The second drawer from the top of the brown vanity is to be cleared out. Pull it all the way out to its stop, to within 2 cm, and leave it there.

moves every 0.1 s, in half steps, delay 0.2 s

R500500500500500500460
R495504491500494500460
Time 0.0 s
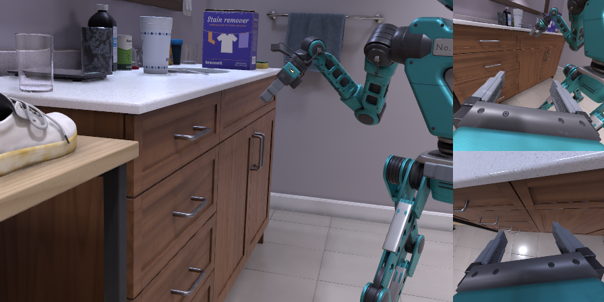C512 R531541637434574493504513599094e621548658 L611557495447507584585510553094e703559488

R487508476501488502460
R479514455505478503460
R472522434508468503460
R469528421508464503500
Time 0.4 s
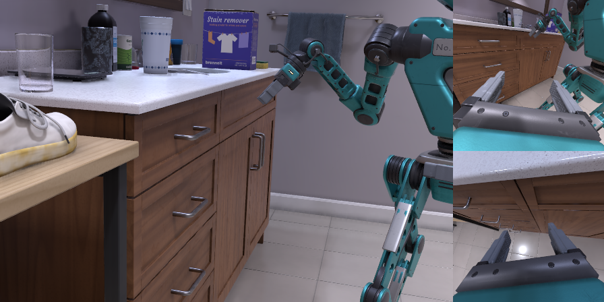C512 R529543633434574489497512599073e620548658 L611557495447507584584510553094e703559488

R469530413510464505500
R472532407514464507500
R475536405517464507500
R477540403517466507500
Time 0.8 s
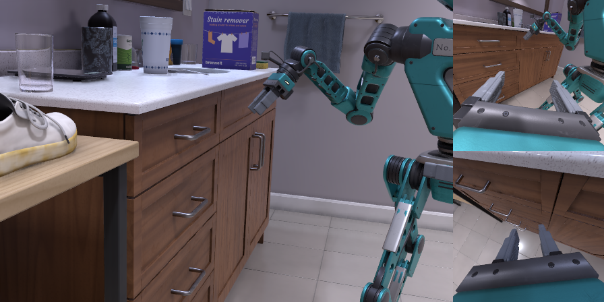C512 R523549615436573477471504595038e613549659 L611557495447507584584510553094e703559488

R477542401517468507500
R477546401519468507500
R477550401522468507500
R475552405525470507500
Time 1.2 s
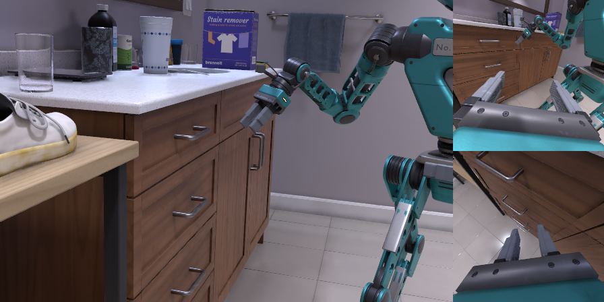C512 R517558594439574471448489584038e600548658 L611557495447507584584510553094e703559488

R474552409525474507500
R473554417527476506500
R471558424529476506500
R469558434531478505500
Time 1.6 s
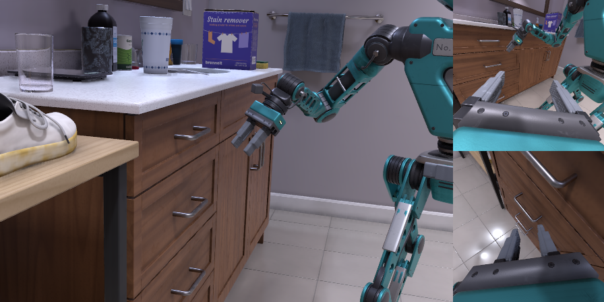C512 R511571571441576473431469565038e576547650 L611557495447507584584510553094e703559488

R465558445534480502500
R462558459534482499500
R460558469534484499500
R460556482533486498500e461492446
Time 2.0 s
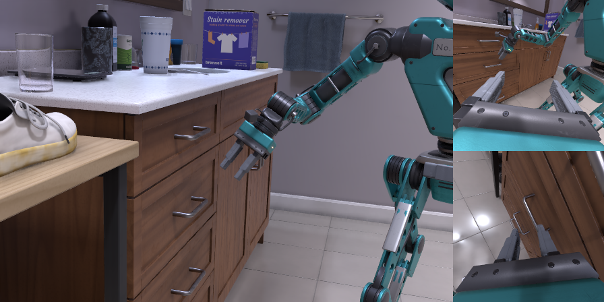C512 R505583560442580483424455546038e566547639 L611557495447507584584510553094e703559488

R459550493530488498500e456476459
R466536503524492497500e464476471
R477524504516496497500e477486480
R487512503509498498500e489492491
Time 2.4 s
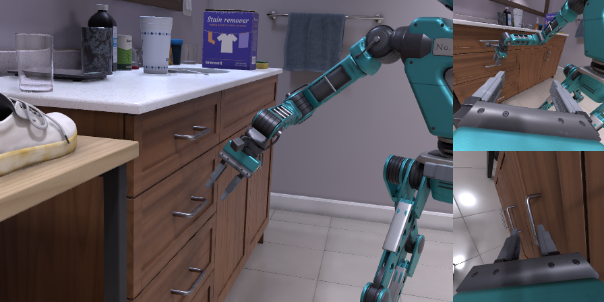C512 R495595557444583498419447525038e555544625 L611557495447507584584510553094e703559488

hold
hold
R497502500
R487514501
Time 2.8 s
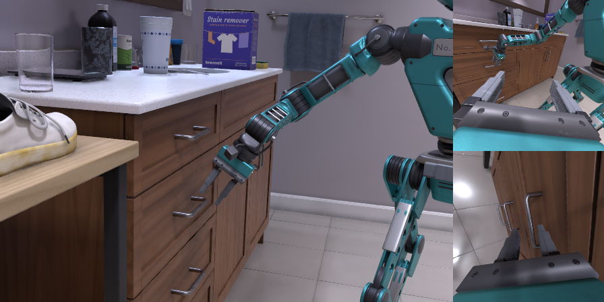C512 R494597558445584501419446522038e554543624 L611557495447507584584510553094e703559488

R477526498e495498488
R473534500e490494485
R472536501e494498484
R477530501
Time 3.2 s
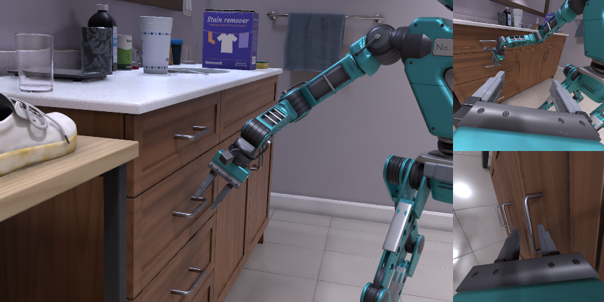C512 R490601558445584501419446522038e553543622 L611557495447507584584510553094e703559488

R484522500500498500462
R492514499
R494508500
hold
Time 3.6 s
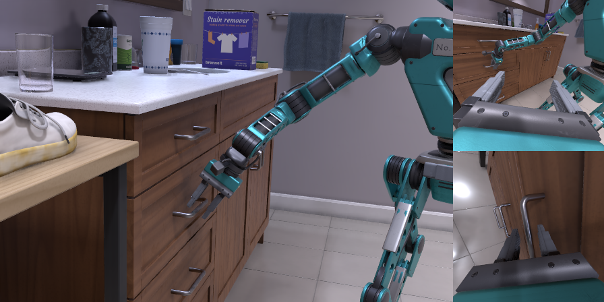C512 R486607558445584501418447522032e553544619 L611557495447507584584510553094e703559488

hold
R502500499
R503502497500500500500
hold
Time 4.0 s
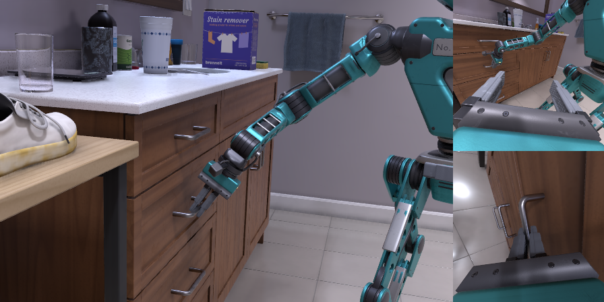C512 R485607558445584501419446522011e553544618 L611557495447507584584510553094e703559488

hold
R510502496
R520502493
R539502487
R564502482
R595502472
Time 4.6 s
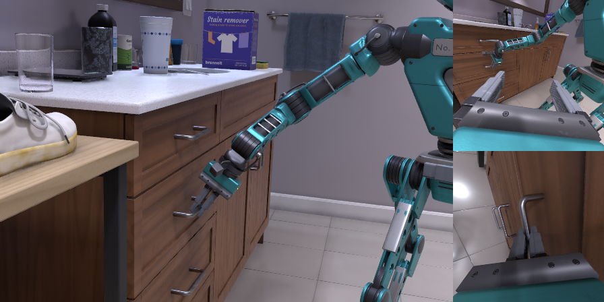C512 R485607558444583501419445522011e553544619 L611557495447507584585509553094e703559488

R619502466
R606502469
R598502473
R603502472
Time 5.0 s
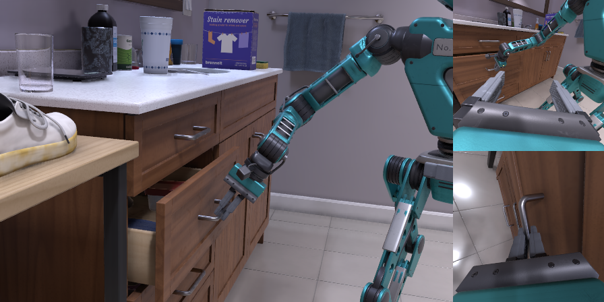C512 R503607553444583501419445522011e556547621 L611557495447507584585510553094e703559488

R603502472
R603502472
R603502472499500498500
R601502473
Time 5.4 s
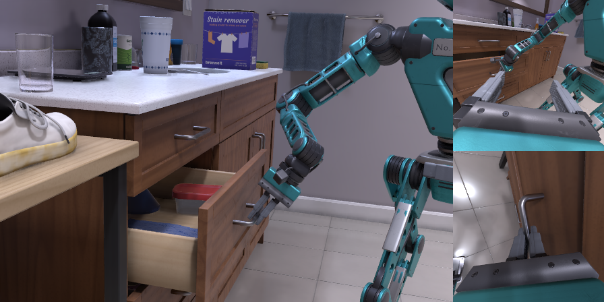C512 R524607547444583501419445522011e553544618 L611557495447507584585510553094e703559488

R601502473
R602502474
R602502474
R597502477
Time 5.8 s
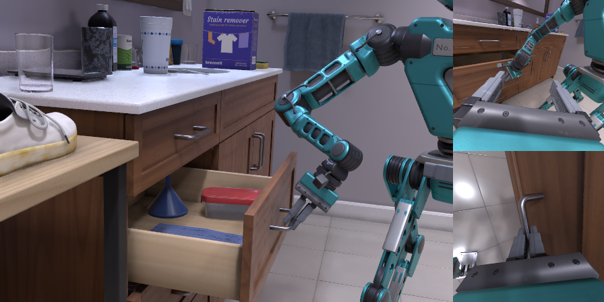C512 R546607541443583501420445522011e551544608 L611557495447507584584510553094e703559488

R591502479
R581502483
R566502488
R550502491
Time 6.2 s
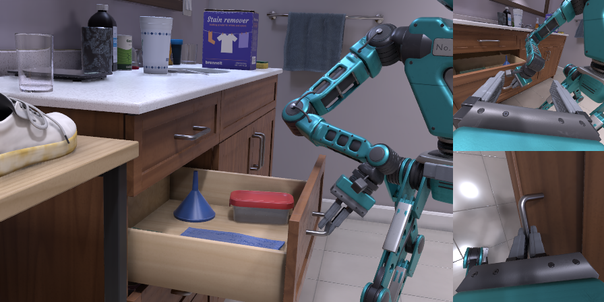C512 R566607535444583501420445522011e555548595 L611557495447507584584510553094e703559488

R536502495
R524502500
R513502502
hold
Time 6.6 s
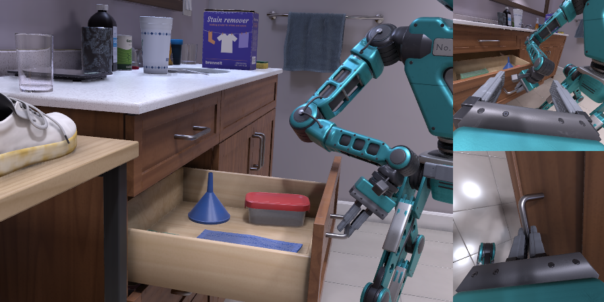C512 R575607532444583501420445522011e559551588 L611557495447507584584510553094e703559488

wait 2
R508502503
R513502502
R517502501500502497500
R515502502
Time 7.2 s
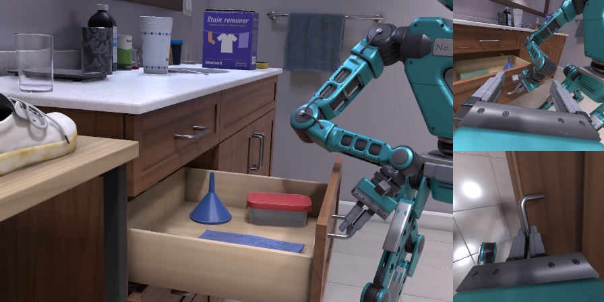C512 R576607532444583501419445522011e560551587 L611557495447507584584510553094e703559488

R514502501
R518502500
R500500500500500500500
hold
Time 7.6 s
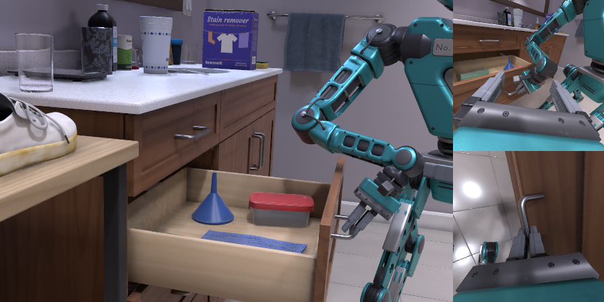C512 R577607532444583501420445522011e560551586 L611557495447507584584510553094e703559488

hold
hold
hold
R500500500500500500510
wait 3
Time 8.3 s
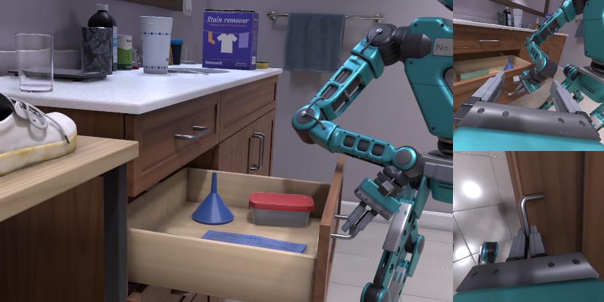C512 R577607532444583501420445522011e560551586 L611557495447507584584510553094e703559488

R500498500500500500516
R508486501
R520470499500500500521e493486477
R536454495e490472453
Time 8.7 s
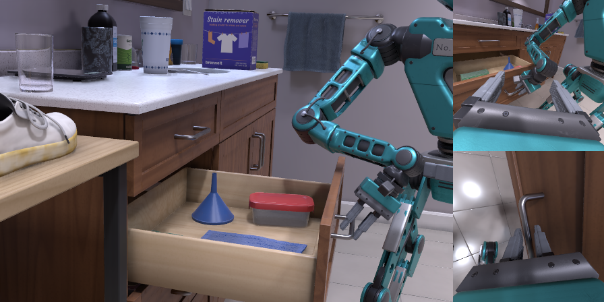C512 R577607532444583501420445522030e560551586 L611557495447507584584510553094e703559488

R550444491500500500540e487450421
R561450484500500500540e495436400
R561464479500500500534e514440400
R551478479e523462426
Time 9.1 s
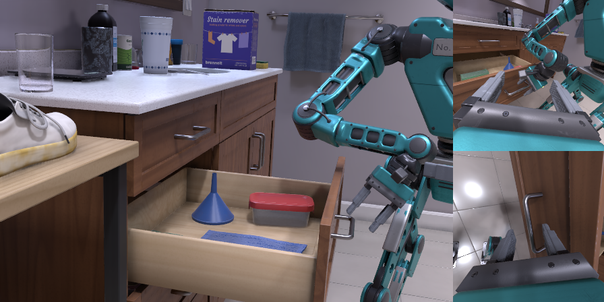C512 R585598531444583500419445522060e559545576 L611557495447507584584510553094e703559488

R534488484e520480456
R516496491e511492480
hold
hold
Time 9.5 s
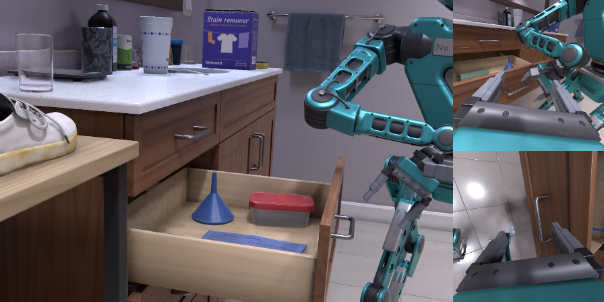C512 R596592527443582500420445522094e562536560 L611557495447507584584510553094e703559488

hold
hold
hold
hold
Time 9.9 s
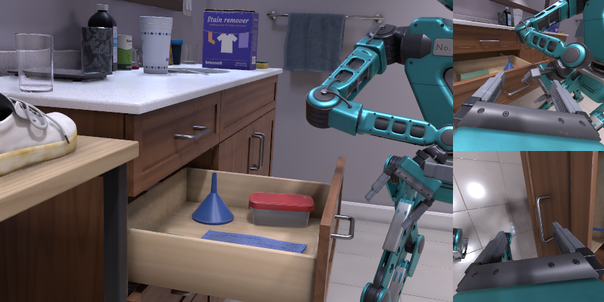C512 R596592526444583500419445522094e562536559 L611557495447507584584510553094e703559488

hold
hold
hold
hold
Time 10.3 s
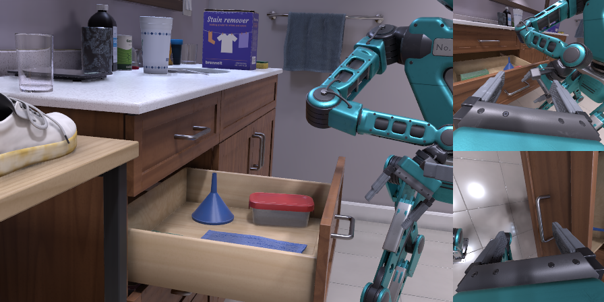C512 R596592526444583500419445522094e562536559 L611557495447507584584510553094e703559488

done
